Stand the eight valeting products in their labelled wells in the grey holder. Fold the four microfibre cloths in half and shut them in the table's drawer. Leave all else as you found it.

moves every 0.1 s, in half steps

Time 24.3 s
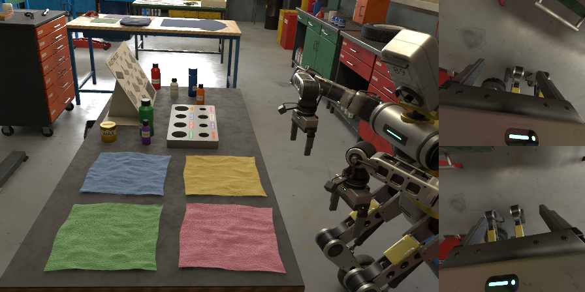C527 R583653547500600500477500597110e593608618 L598665456500600500477500597110e653621411

R500500500500500500462 L500500500500500500468
R497496503499500503500 L500494500
R494492507498500505500 L497488499499498503500
R490480516497500512500 L496472495498496510500
R481468526496500521500 L492454493496494515500
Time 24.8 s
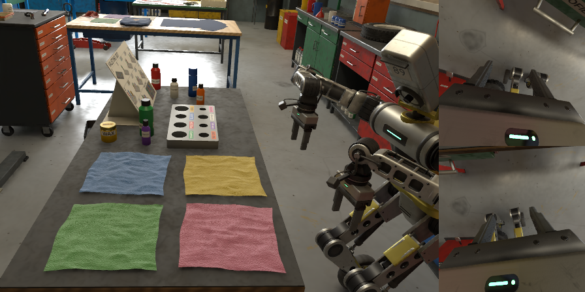C527 R581650550493600498477500597072e594608620 L597661455495600499475500597078e654620411

R475458533493500527500 L492438493495494518500
R470456535492500530500 L490428492493492519500
R471454537492500532500 L487424491492490521500
R471452537494500531500 L487422491493490523500
R473454536493500529500 L489428490494492520500
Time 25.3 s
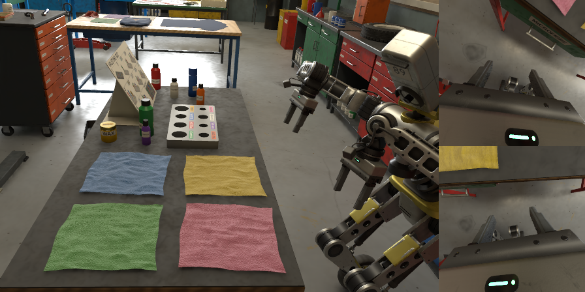C527 R573637559465593492477500597072e602606631 L594641453477597492467500594078e656614411

R474456534493500529500 L490436492495492518500e506472504
R479466527495500522500 L493450494495494513500
R489476518498500514500 L496466495495496509500
R493488510499500507500 L497484497
L497496499501500502500
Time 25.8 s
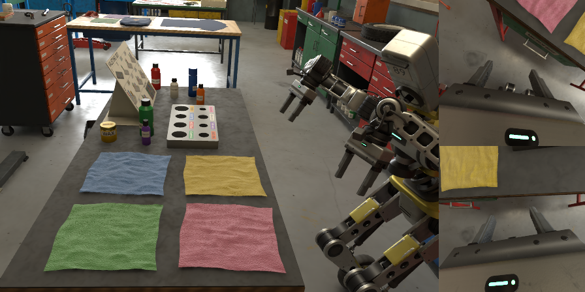C527 R569631565452587488476500597072e607607638 L593631452469594487463500593078e656609412

L500500500
R499500498
hold
R500496500e503492501 L500496500
R500484500e503480503 L500484500e500482500
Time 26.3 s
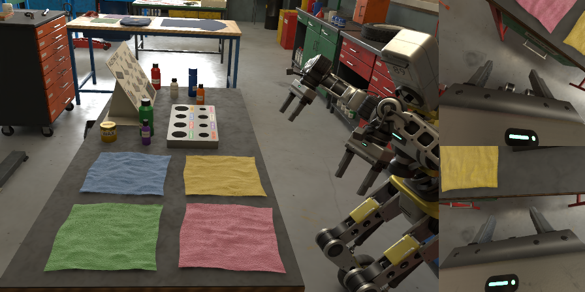C527 R569630565452587488476500597072e608607638 L593631452468594488463500593078e657609412

R500468500e503466501 L500468500e500466500
R500454500e500458500 L500456500e498458501
R500446500e499454498 L500446500e496454502
R500452500e499456498 L500450500e498454501
R502458499e500458500 L500458500e500456500
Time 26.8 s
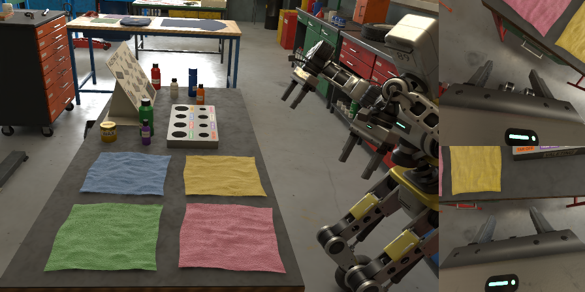C527 R569617565452587488477500597072e608596638 L593618452468594488463500593078e656598412

R500460500e500458500 L500460500e500458500
R500458500e500458500 L500458500e500458500
R500460500e501458502 L500460500e500458500
R500462500e501460502 L500464500e502460499
R500472500e502464504 L500472500e501464497
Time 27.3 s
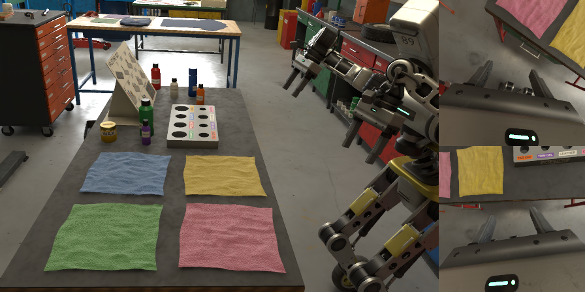C527 R569606565452587488477500597072e608584638 L593607452468594488463500593078e656586412

R500488500
R500498500
hold
hold
hold
hold
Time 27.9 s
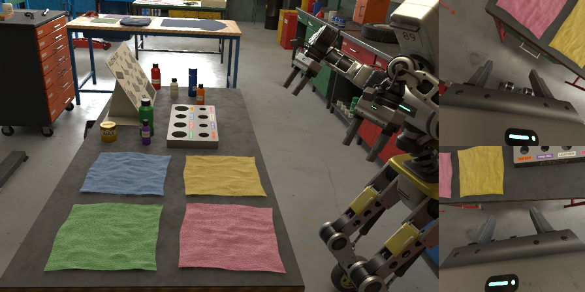C527 R569606565452587488477500597072e608582638 L593606452468594488463500593078e656584412

B500500497
B500500490
B500500481
B500500473
B500500466
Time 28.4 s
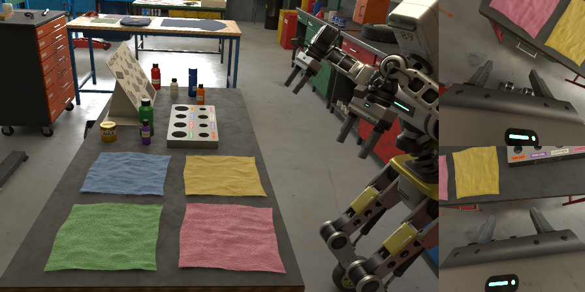C527 R571606570451587491482500598072e613582642 L588606456468594489468500595078e650584413

R501500502 B500500460
L498500501 B500500453
B500500446
B500500440
L501498502 B500500435
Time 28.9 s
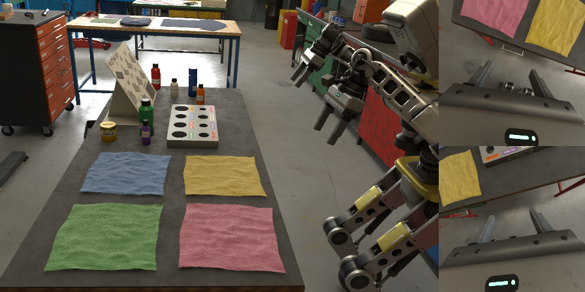C527 R578606588450587499498500600072e634582653 L576606473466594495484500599078e628584421

R501500502 B500500430
B500500426
L500500500 B500500423
B500500420
B500500418
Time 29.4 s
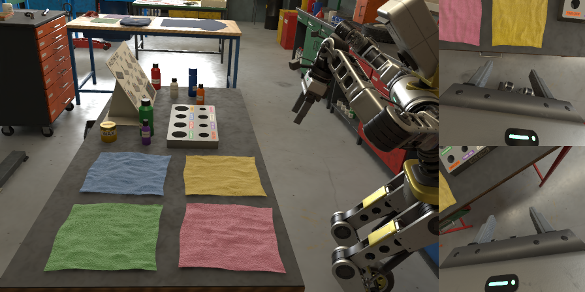C527 R599606618452587514528500596072e670582662 L563606508466594505515500599078e598584442

B500500417
B500500417
L500500500 B500500418
B500500419
B500500421
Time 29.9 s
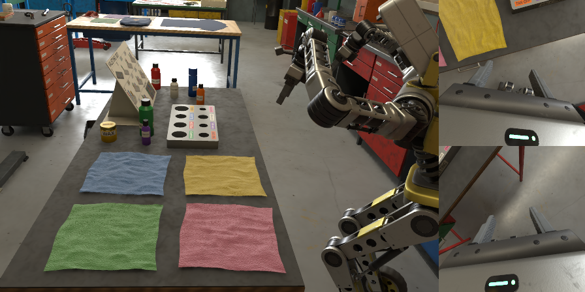C527 R626606638458587527554500584072e709582660 L560606543469594514542500591078e573584473

B500500423
B500500427
B500500431
B500500436
B500500441
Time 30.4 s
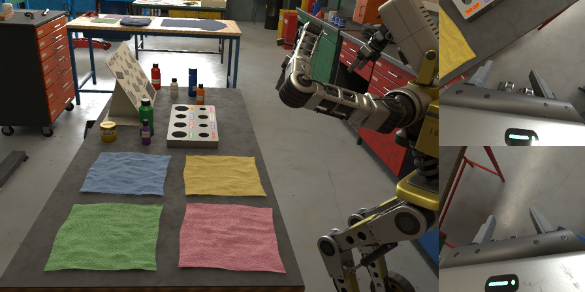C527 R659606650468587538577500564072e742582648 L568606580475594523567500574078e560584504

B500500447
B500500454
L499500498 B500500461
R498500501 B500500468
B500500475
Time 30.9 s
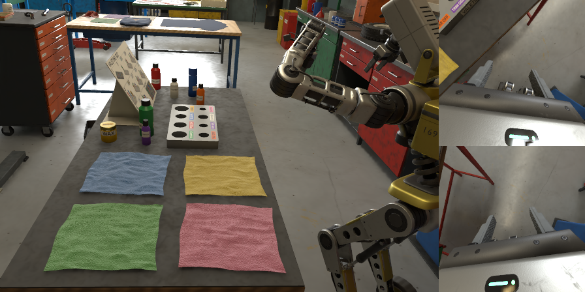C527 R678606653475587543586500551072e760582637 L577606598479594527578500562078e557584525

R497500499 B500500483
L499500498 B500500492
B502500498
B509500500
B518500500
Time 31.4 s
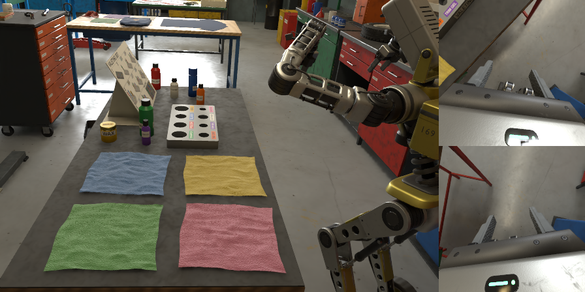C527 R681605654476587544588500548072e762582636 L578606602480594528580500560078e556584530

R497502503500500500500 B528500501
B538500501
B546500500
B553500500
B558500501
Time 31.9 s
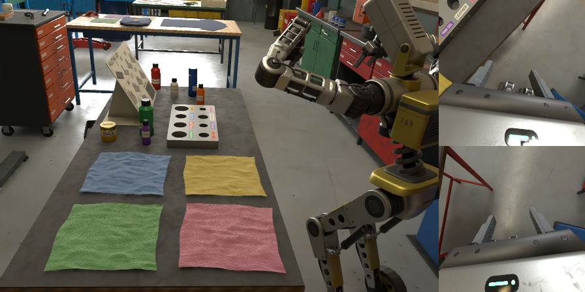C527 R671606673476587544588500548072e752582655 L568606621480594528580500560078e545584549

B563500501
B566500501
B568500501
B568500501
B567500501
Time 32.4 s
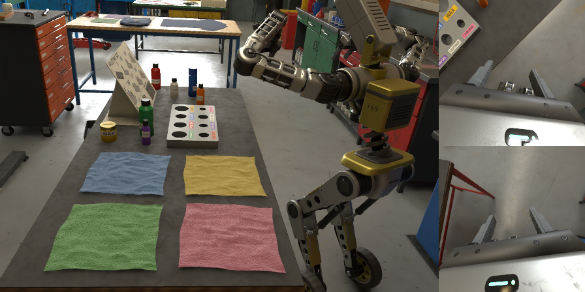C527 R653606704476587544588500548072e734582687 L550606652480594527580500560078e528584580

B565500501
B561500501
B556500500
B550500500
R502498499 B542500501
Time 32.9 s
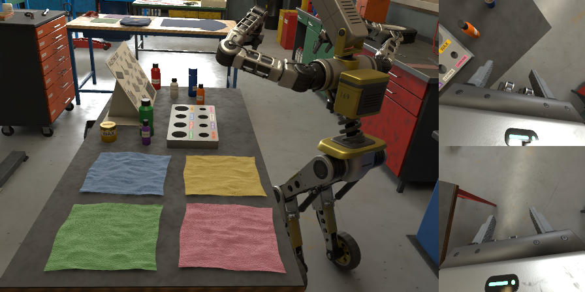C527 R637606733476587543587500548072e718582715 L534606680480594527580500560078e513584608

B534500501
B525500500
B516500500
hold
B502500505
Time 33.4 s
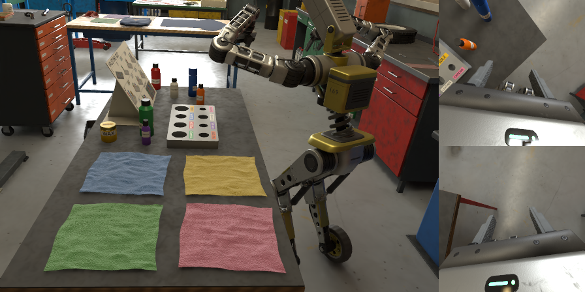C527 R631606744476587543587500549072e712582726 L528606691480594527580500560078e507584618

B504500512
B508500522
R496502502 L496502502 B512501530
B515501539
B518501547
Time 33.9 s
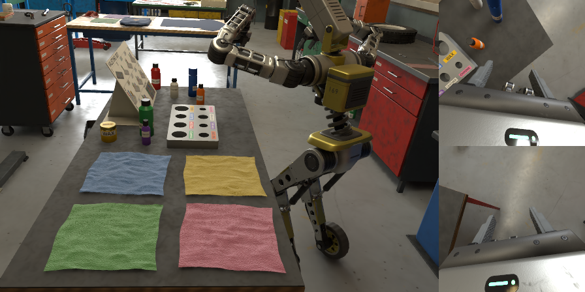C527 R618606746472587541583500556072e700582736 L520606684477594525574500567078e505584610

L500500500 B521501554
R498500501 L499500498 B524501560
B525501566
B527501571
B528502575
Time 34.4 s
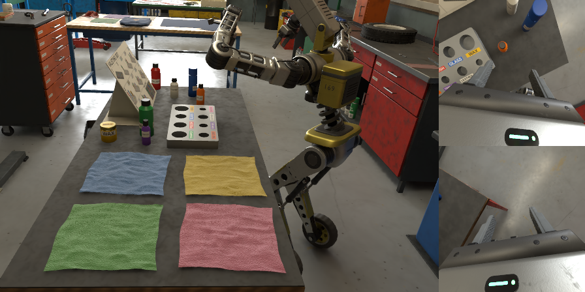C527 R586606750464587534569500572072e665582759 L504606669473594520558500581078e505584591

B530502578
R499500498 B531503581
B531503582
B530502582
B530502580
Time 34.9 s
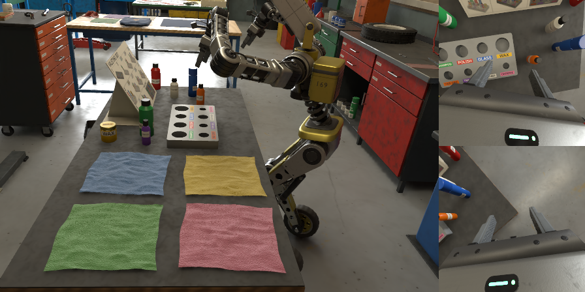C527 R537606742455587521542500591072e612582776 L486606638468594510529500596078e511584567

B530502579
B529502576
B527502572
B526502567
B524501562
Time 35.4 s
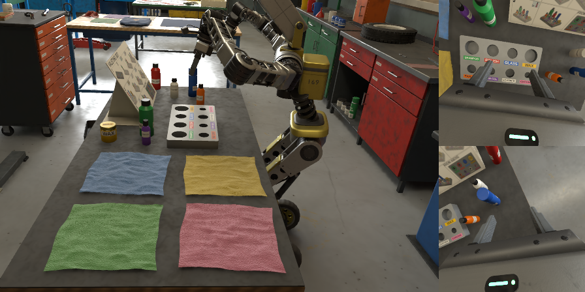C527 R502606724451587509517500599072e562582776 L479606611466594502503500600078e523584548

B521501556
B518501549
B515501541
R501500502 B512500533
L501500502 B509500524
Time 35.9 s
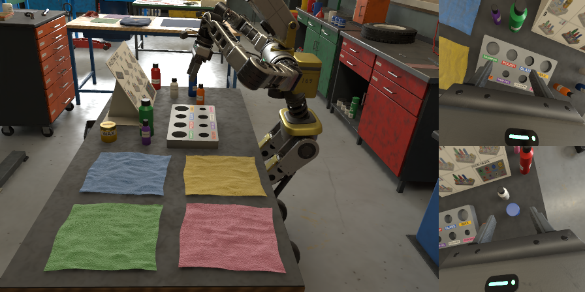C527 R479606705450587499497500600072e532582769 L479606590466594495483499599078e533584537

B506500515
R501500502 L499500503 B503500507
hold
hold
hold
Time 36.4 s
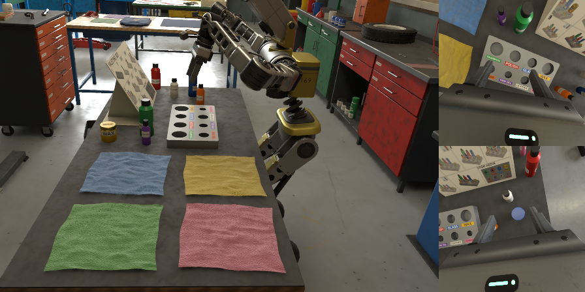C527 R476606703450587497494500600072e527582768 L479606587467594494480500598078e535584536

hold
L491504500
L479510498
L462522498500502500500
L447530495
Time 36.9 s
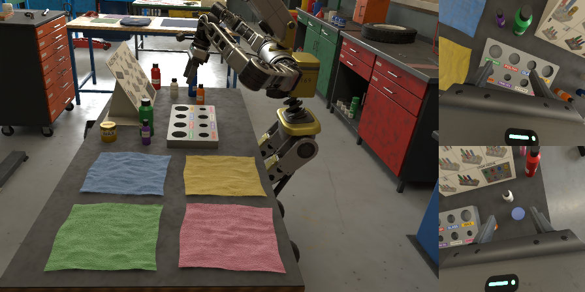C527 R476606703450587497494500600072e527582768 L474609587467594494481500598078e533585537

L434536495500502500500
L428538495
L426540496500502500500
L428540495499504503500
L428540495e469510525
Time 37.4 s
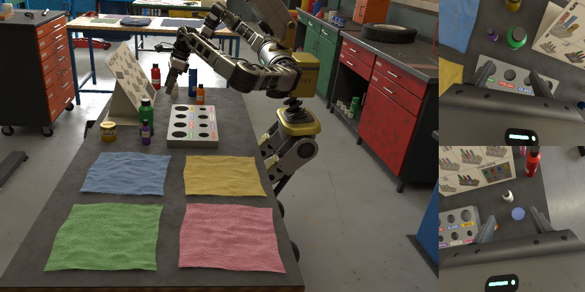C527 R476606703450587497494500600072e527582768 L455619586467594494483500599078e525589542

L430540494500502500500e470508527
L440540494500502500500
L453538497
L468538497
L479538496
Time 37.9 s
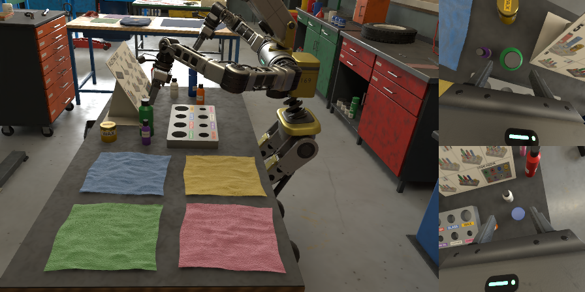C527 R476606703450587497494500600072e527582768 L441630584467594495484500599078e518593548

L484540498
L484540498
L486540498
L486538498
L488536499
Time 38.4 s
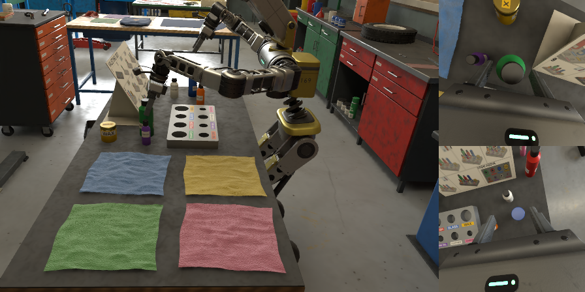C527 R476606703450587497494500600072e527582768 L437640584467594495485500599078e516598550

L488532499
L493522499
L496514500
hold
hold
